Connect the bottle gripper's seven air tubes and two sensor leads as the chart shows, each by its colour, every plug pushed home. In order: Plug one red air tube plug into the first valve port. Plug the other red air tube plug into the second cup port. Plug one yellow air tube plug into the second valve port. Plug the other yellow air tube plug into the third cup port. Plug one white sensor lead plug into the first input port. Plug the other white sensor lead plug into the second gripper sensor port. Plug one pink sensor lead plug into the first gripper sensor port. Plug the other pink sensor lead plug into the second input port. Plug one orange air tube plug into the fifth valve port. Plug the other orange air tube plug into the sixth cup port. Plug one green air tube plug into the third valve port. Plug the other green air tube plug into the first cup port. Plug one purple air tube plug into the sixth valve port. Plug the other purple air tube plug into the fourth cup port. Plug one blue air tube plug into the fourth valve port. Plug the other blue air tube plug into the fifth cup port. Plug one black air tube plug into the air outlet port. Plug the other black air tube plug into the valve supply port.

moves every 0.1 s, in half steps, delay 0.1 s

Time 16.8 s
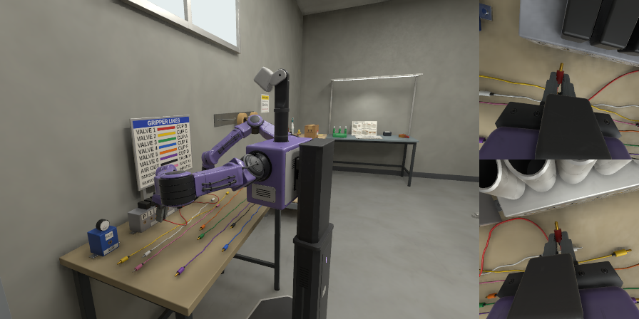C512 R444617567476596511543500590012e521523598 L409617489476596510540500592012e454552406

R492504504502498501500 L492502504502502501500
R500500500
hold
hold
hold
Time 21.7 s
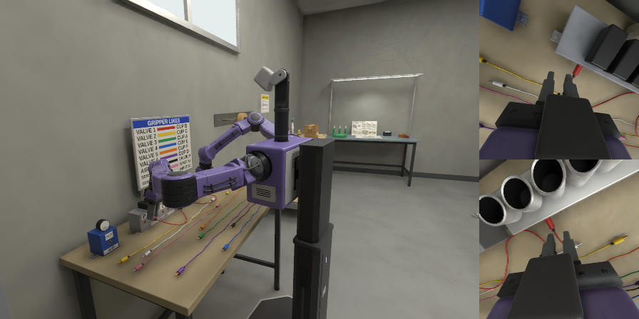C512 R443610570481597517567500575018e521519594 L402610481473596504513500599021e456553405

R524498505497546498500e500486486 L490502434498454499500
R525500506497546498500 L489502433498452499500
R524500505497546498500 L489502436500452500500
R524500505497546498500 L489502436500452500500
R524500505497546498500 L490502434498454499500
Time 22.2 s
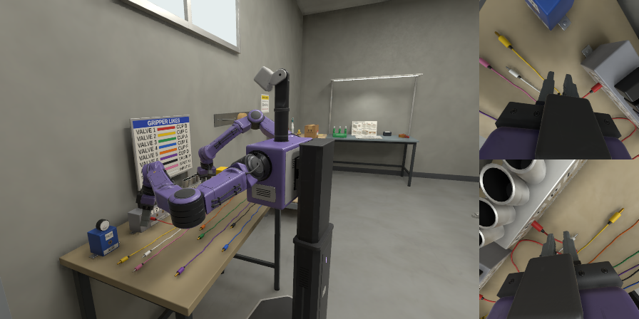C512 R448610571489598519587500549018e521515590 L400610468474596495481500598021e462565401

R524500505497546498500e504490491 L492502433498454499500
R524500505496546499500e505490493 L490502434498454499500
R524500505496546499500e505490493 L491502437498454499500
R522500503496546499500e506488492 L491500437498454499500
R523500502496546499500e506488492 L492502435500454500500
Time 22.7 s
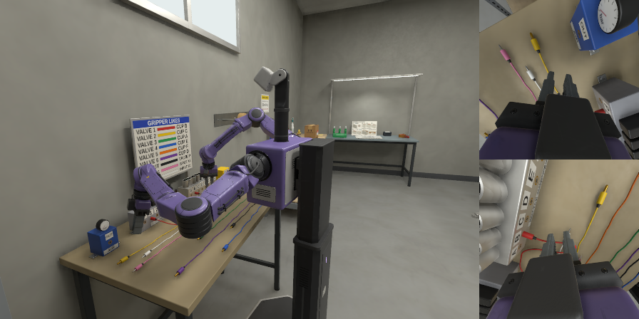C512 R453610572497598519599500516018e522512588 L398611454478597487448500586021e466570399

R523500502496546499500e506488492 L492502435500454500500
R523498502496546499500e507486493 L491500440500456500500
R522500503496544499500e506488495 L492500443498458499500
R518500503497536500500e507490497 L494500454497466500500
R512500504497526500500e504494498 L496500465499476502500
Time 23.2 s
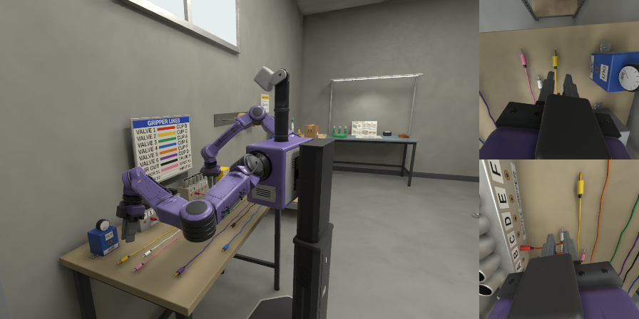C512 R459610573504599515597500477018e523509586 L396611439485597480420500560021e469572398

R509500501497516500500 L498500479499486502500
L500500490500492500500
R503500500500504500500 L500500497
R500500500
L500500500
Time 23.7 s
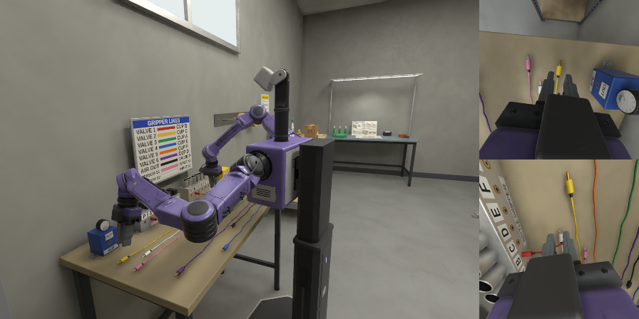C512 R461610573505599513593500464018e524508586 L395611434487597477413500550021e470572398

hold
hold
R500520500496500502495
R499542502492502504500
R499566502489504505500 L500500500
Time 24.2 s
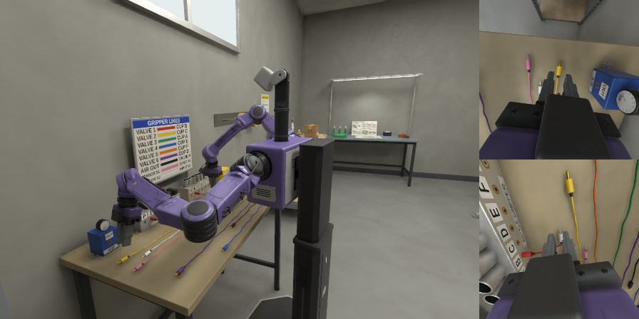C512 R460612573505599512593500464013e524509586 L396611434487597477413500550021e470572398

R499576502490506503500e479540519
R500568500493504503500
R500550500
R500526500
hold
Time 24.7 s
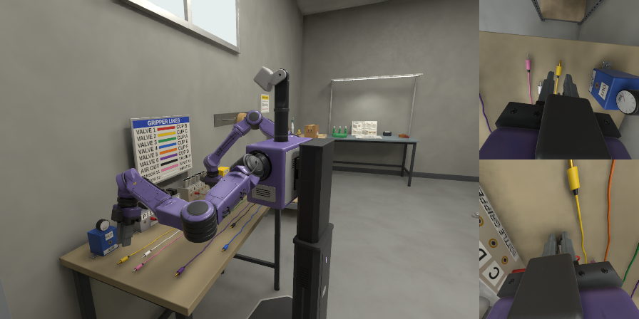C512 R460626573503600506592500461013e520516589 L395611434487597477413500550021e470572398

hold
hold
R500500500500500500487
hold
hold
hold
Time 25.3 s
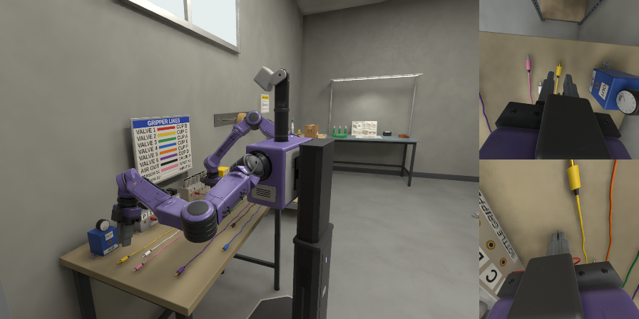C512 R460626573503600506592500461002e519517589 L395611434487597477413500550021e470572398

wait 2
R504496515
R508494533
R514492552
R518496562e525498537
R519498570e527500541
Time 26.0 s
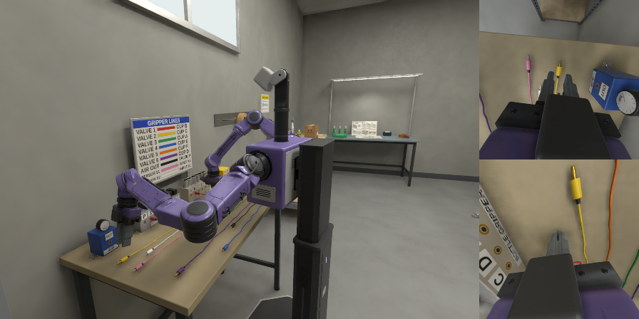C512 R461626577503600506592500461002e521516591 L395611433487597478413500550021e470572398

R519500570e525502540
R516504563e520504534
R514508552
R508506533
R504504515500500500520
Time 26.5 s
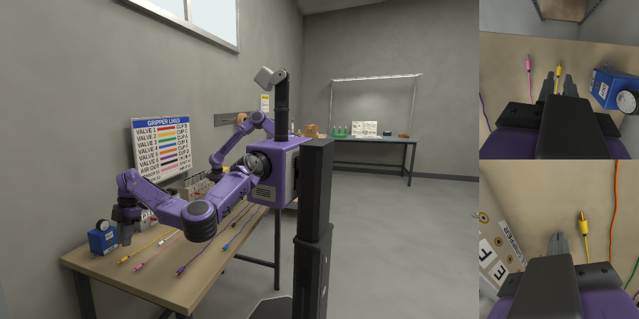C512 R465626592503600506592500461002e526516599 L395611434487597477413500550021e470572398

hold
R500500500
hold
R500496500
R500482500
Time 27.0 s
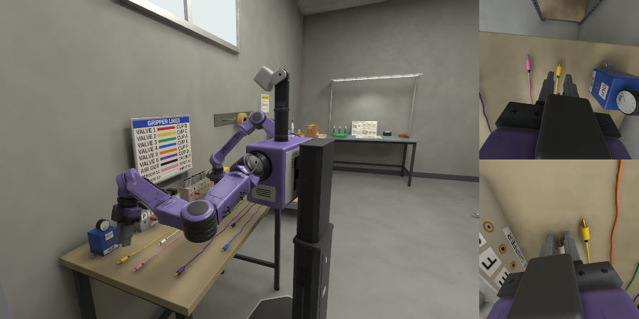C512 R465627594503600506592500461022e527517600 L395611433487597477413500550021e470572398

R504466498503500500500
R520448492510496497500
R538438485516492494500e526444467
R549442479521488491500e526442457
R551452477521488491500e521448453
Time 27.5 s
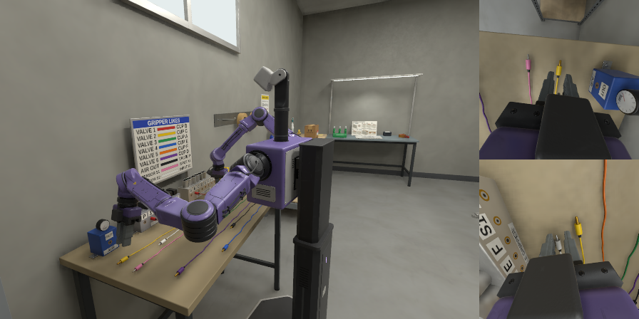C512 R468619593504599511593500463022e530510597 L395611434487597477413500550021e470572398

R542468483519492491500e512462459
R528480488513494495500e508474471
R516492494508496496500
R510496497504498498500
hold
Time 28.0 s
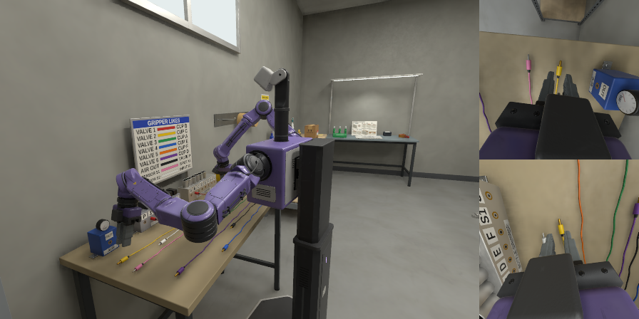C512 R476612589507597524595500469022e533502589 L395611433487597477413500550021e470572398

hold
R500498500
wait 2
R500500500
R500504500 L500502500
R500518500 L499518502500498500500
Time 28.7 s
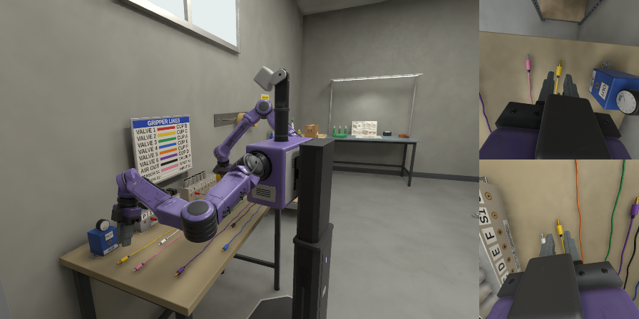C512 R477611589508597524595500469022e533502589 L395611434487597477413500550021e470572398

R500538500500502500500 L500538503500496500500
R500560500500504500500 L500560503500494500500
R500572500e461534497 L499570502
R500564500e467534498 L499564502
R501546498e477524498 L499546502
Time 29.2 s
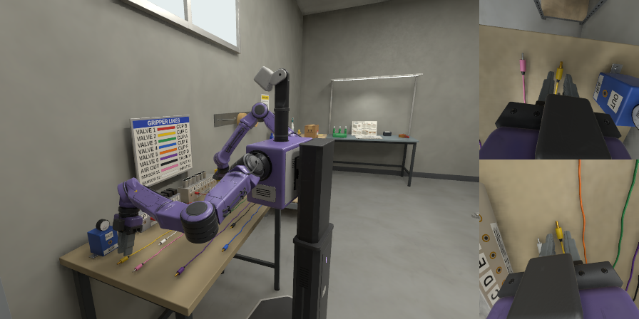C512 R477620589509597524595500468022e528506588 L395620434488597477412500547021e470573398

R500522500e488512499 L502522501
R502508501
hold
R500500500500500500496 L500500500500498500497
R500500500
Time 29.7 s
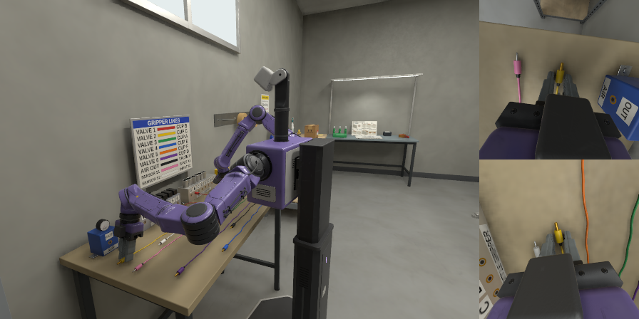C512 R477626589508597524595500468022e525509588 L395626434488597477412500547021e470574398

hold
hold
R500500500500500500482 L502500501500500500478
hold
R500500500
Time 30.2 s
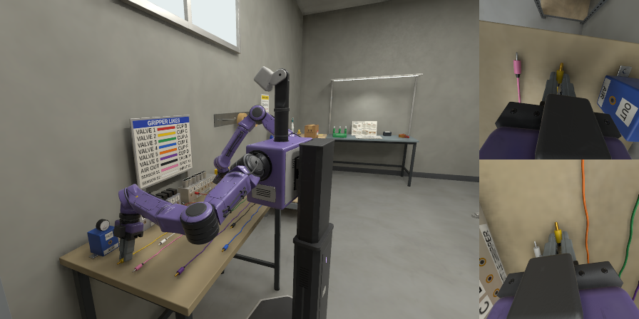C512 R477626589508597524595500468013e525509588 L395626434488597477411500546012e470573398

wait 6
L499500502
hold
hold
hold
R502478497 L508480499
R506456495 L519456494e519514494
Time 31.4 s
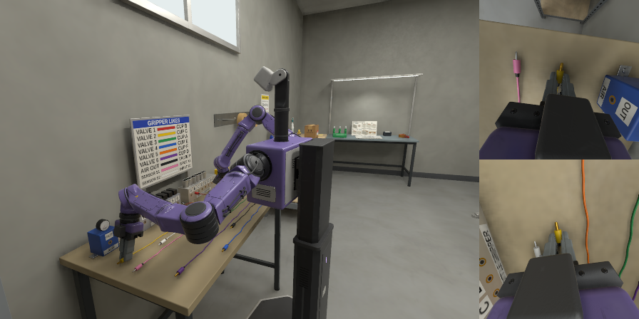C512 R477626589508597524595500468012e525509588 L395626434488597477411500546012e470573398

R514434490 L546434484e541526487
R526426487500498500500 L573426471e559530483
R536428481 L597428461498496499500e581518472
R539432479500496500500 L604432454e589490465
R524432483501488498500 L590430466498504499500e576462466
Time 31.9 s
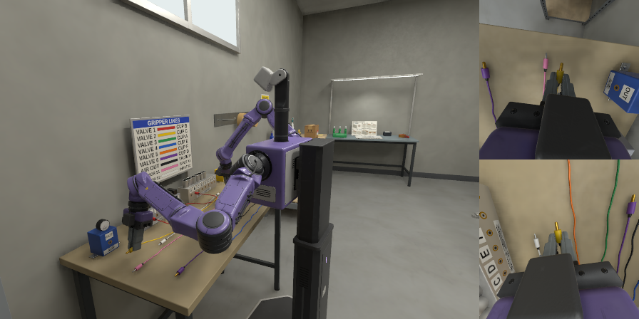C512 R481612586508597524595501469012e534501587 L409612429487597478411499546012e480579395

R501428491501480498500 L559426486497514498500e545442471
R463432508501472498500 L499430522497528498500e483430486
R429444521498466499500 L441442551498538496500e429436503
R408456525498464499500 L403454574500544497500
R405464526500462500500e473530525 L396462581500546500500
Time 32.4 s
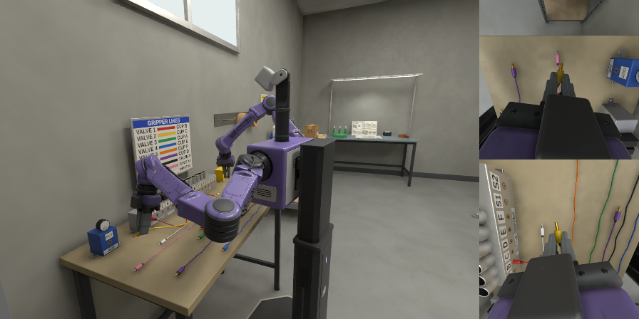C512 R476597586503597525599500487012e541496589 L412598431485597479420501560012e485568390

R421476515502460501500 L421476584502546501500
R440490504502458501500 L455488584500548503500
R461506489502456501500 L492504587500548503500
R474518481500454503500 L516516588500548503500
R481526474499454502500e492520519 L529524590502548501500
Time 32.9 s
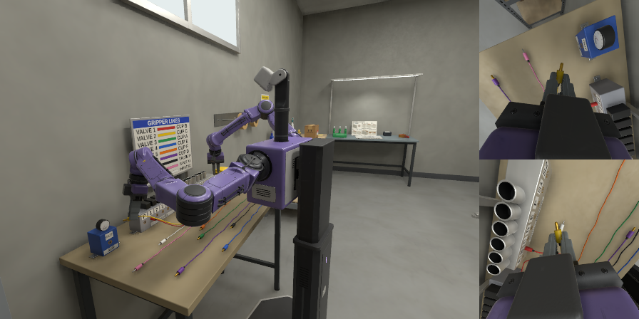C512 R461595588496596526598499518012e536502593 L400595450478596485446501584012e467560397

R485528472499454502500e492522521 L537528590502548501500
R486528471500454500500e490522520 L541530591502548501500
R486528471502454501500e488520516 L541530591500548500500
R486530471500454500500 L541530591501548498500
R486530471500454500500 L539530589501548498500
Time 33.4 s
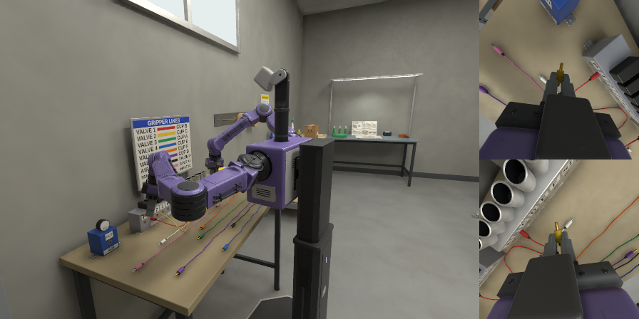C512 R458601581486596523586500552012e533506596 L408601470474596494480501598012e463558399

R486530471499454502500 L539530589503548500500
R486530471499454502500 L541530591502548501500
R485532472499454502500e488532521 L536532587502548501500
R479536478500454500500e482540522 L528538581500548500500
R470550491502454501500e477552523 L504550564501546498500
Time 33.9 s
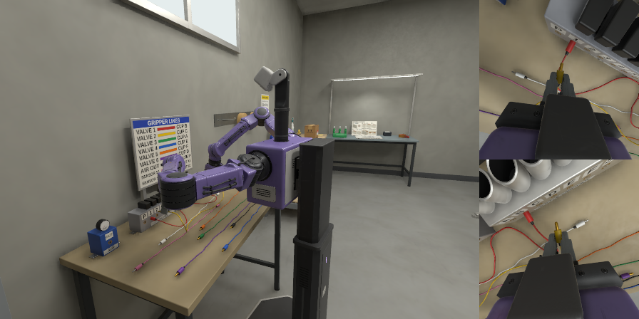C512 R455608575479596516562500578012e531512600 L416608489473596504517501599012e455553406

R460560504502458501500 L481560548503542500500
R460552511499470502500 L466552530503530500500
R464534513499484502500 L466534517502518501500
R479514509499494502500 L477514508
hold
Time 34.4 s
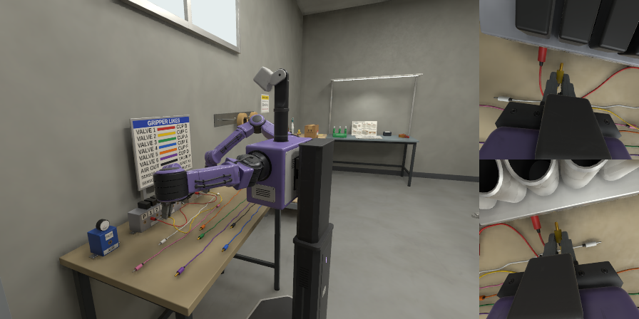C512 R447618576476596511541500591012e525523603 L412618498476596511541500591012e448551412

hold
hold
hold
R489500505502500504500 L488500506502500504500
R479502509504500505500 L479500512504500505500
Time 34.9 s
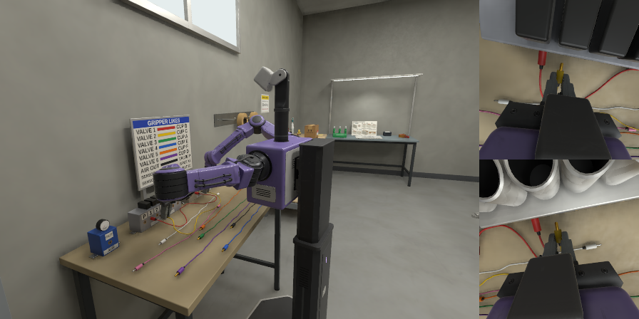C512 R446618576475596511541500591012e525524603 L411618498475596511541500591012e448550413

R474502513 L474500513
R475502511500500503500 L472500512500500503500
R475500511502500504500 L475502511502500504500
R475500511503500507500e494512501 L475502511503500507500
R471500514 L472502512
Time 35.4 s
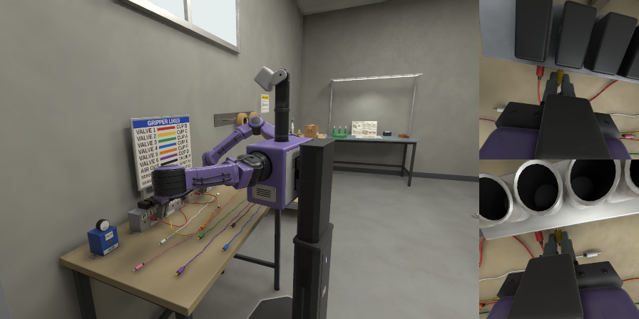C512 R441618578473595513541500591012e523525602 L406618501473595512541500591012e446549416

R471500514 L468500514
R469498512498500496500 L468498514498500496500
R472496512494500491500 L472498512495500489500
R479498509496500495500 L480498508496500495500
R483500507501498506500 L480502508503500507500
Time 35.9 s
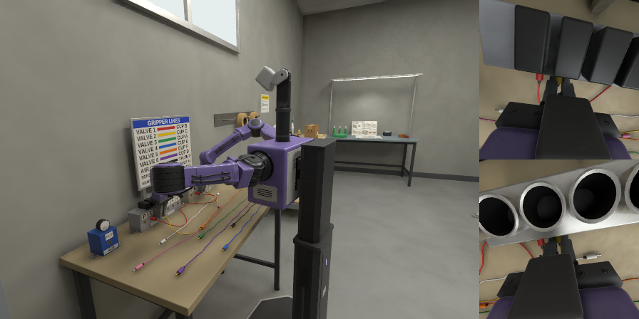C512 R440618579477597511541500591012e521529602 L405618501478597510541500591012e444548419

R489500505 L487502505506500509500
R497500500502500504500 L496500502504500505500
R501500498 L500500500
R503498500 L501500498
R503498500
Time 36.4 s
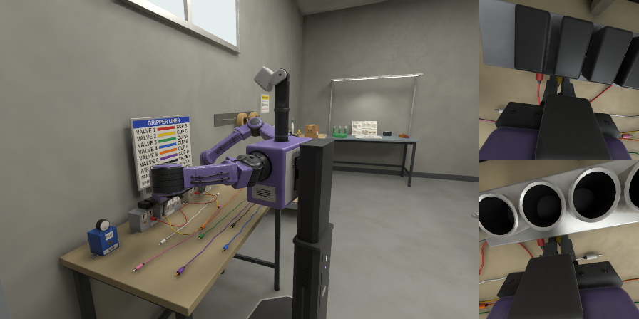C512 R440618579475596511541500591012e522527602 L405618501476596511541500591012e445548418

hold
hold
R503498500500500500510 L502500501500500500510
R503498500500500500509
hold
hold
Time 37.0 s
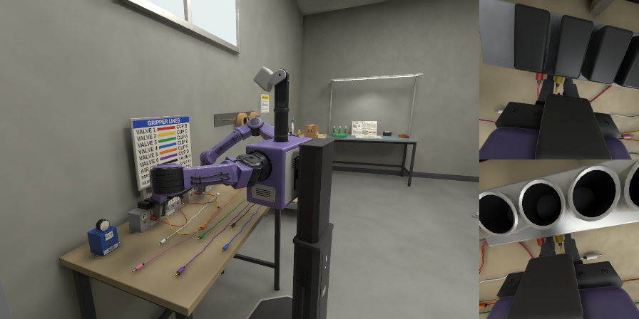C512 R440618579475596511541500591021e522527602 L405618502475596511541500591022e445548417

R504490498500502500500 L504488498500498500500
R511472495500506500500 L512470494500494500500
R513466495 L515462493500492500500
R512474496500504500500e511486505 L513472495e507476497
Le502464504
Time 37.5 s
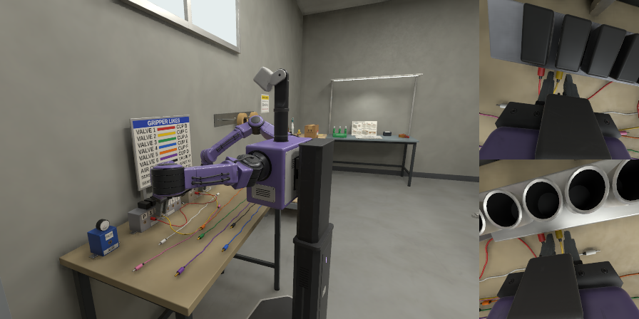C512 R441615578475596512543500590021e524523602 L406614501475596511539500592022e446548416

Le501454508
Le502450511
Le503442517
Le505434521
Le506426529
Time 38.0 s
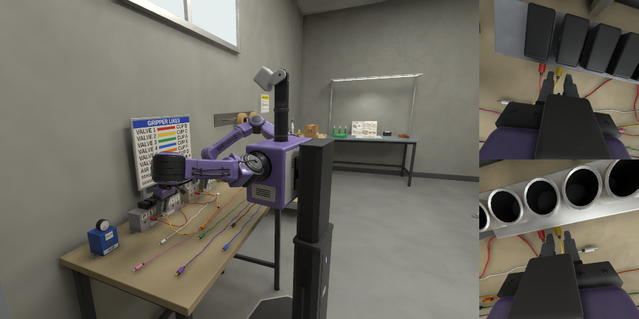C512 R442613578475596512544500590021e524523603 L407613501475596510538500593022e446538418

Le511418537
Le514412546
Le518410554
Le522410562
Le523414571
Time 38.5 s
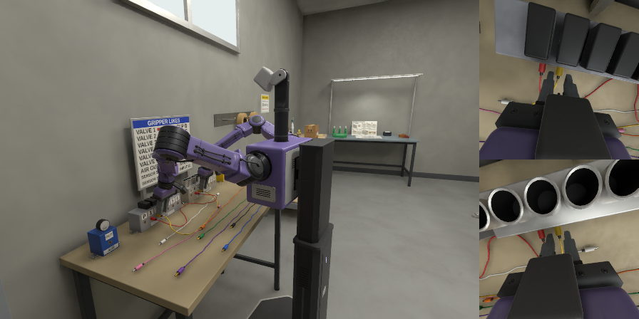C512 R442613578475596512544500590021e524523603 L407613501475596510538500593022e449521426

Le527420576
Le529428580
Le531438581
Le532448579
L498498499e531458576
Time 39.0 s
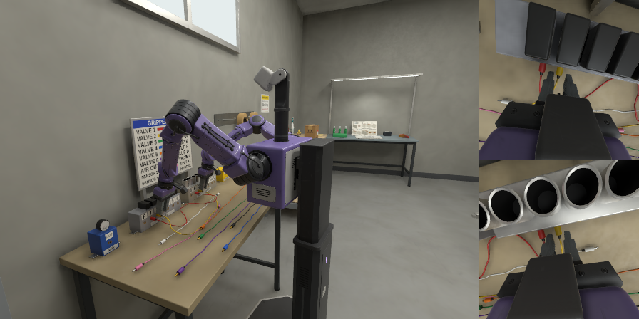C512 R442613578475596512544500590021e524523603 L407613500475596510538500593022e455503443

Le529466573
Le527472566
Le523478561
Le522484555
R501500498500500500497 L503500500500500500497e520488551
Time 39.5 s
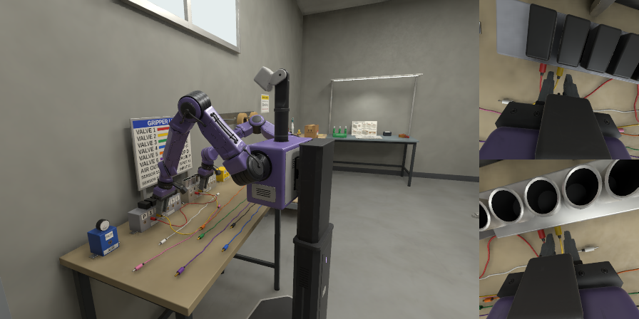C512 R442613578475596512544500590021e524523603 L407613500475596510538500593022e461496459

R507492500500510500500 L507492490500490500500e528484540
R517480500500524500500 L513482478500474500500
R522478503500536500500 L516480467500462500500
R523484506500542500500 L515488462500456500500
R520494510500544500500 L515496459498454499500
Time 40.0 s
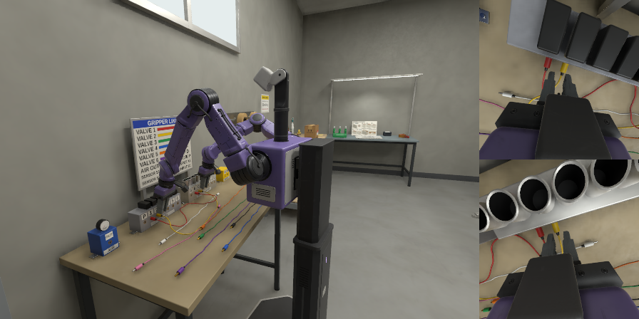C512 R444611578477596515554500584018e525520601 L408611497473596507526500597019e468491467

R519500511498544499500e498482482 L511500461498454499500
R519502511498544499500e497486483 L511502461498454499500
R520502510498544499500e497488483 L511502461500454500500
R520500510500544500500e498484479 L513500460500454500500
R520500510501544498500e496486478 L515500459500456500500
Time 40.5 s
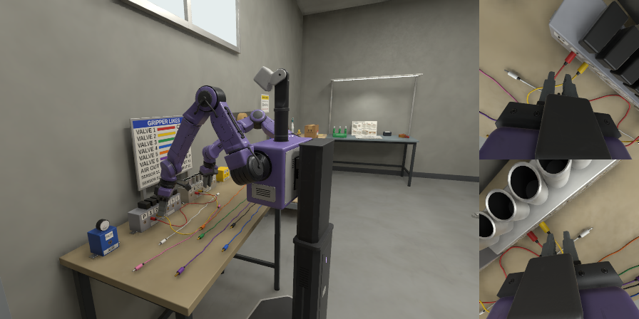C512 R449610581483596521579500562018e525515597 L411610489473596497491500600019e473490474

R520500510501544498500e495488479 L513500460500456500500
R519502508500544500500 L512502459500454500500
R519502508500544500500 L512502462500454500500
R520502510500544500500 L513502460501454498500
R520500510498544499500 L515500462501454498500
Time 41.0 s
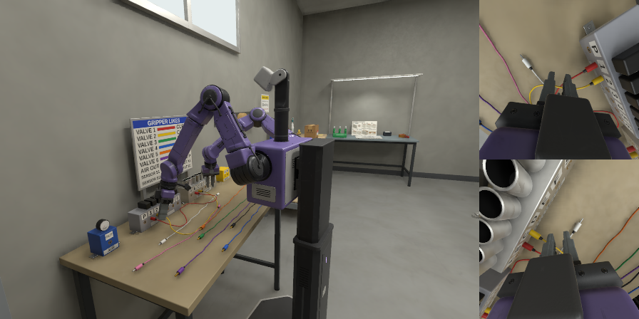C512 R453611582490596525594500535018e524512592 L414611480475596489460500592019e476490479

R521500508498544499500 L513500460500454500500
R519500508500544500500e498494489 L512500462498454499500
R519502508500542500500 L514502463498454499500
R519502508500542500500 L514502463500454500500
R520502507498544499500 L515502462500454500500
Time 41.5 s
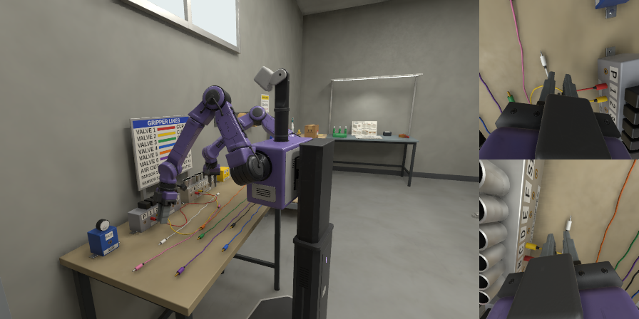C512 R457611584500596526600500498018e524510589 L417611471482597481428500570019e477491483

R520500507500542500500 L515500462500456500500
R518500506500540500500 L514500463500458500500
R515500506500532500500 L511500471500466500500
R509500504500524500500e500502500 L508500479500474500500
R506500502500514500500 L505500486500484500500
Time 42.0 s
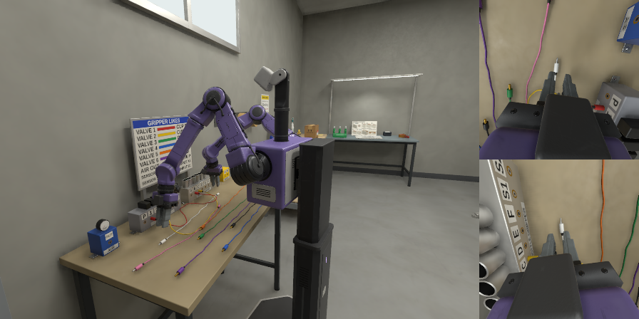C512 R461611586508597525595500468018e524509586 L420611463489597477410500543019e477492485

R503500502500508500500
L502500497500496500500
R502500501
hold
hold
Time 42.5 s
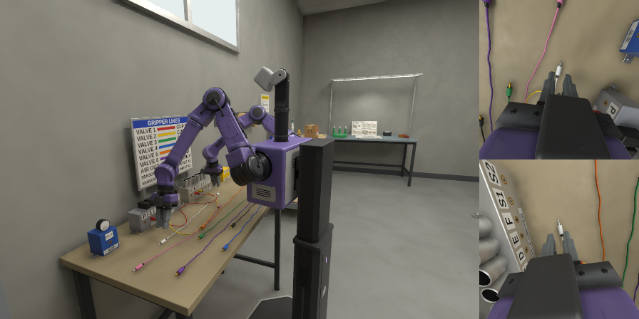C512 R462611586510597524592500461018e524509586 L421611461490597476407500535019e477492486

R501518498 L500518503500502500500
R501538498 L500538503500504500500
R501562498 L500562503
R500572500 L500572503500504500500
R501566498e476534503 L500564503
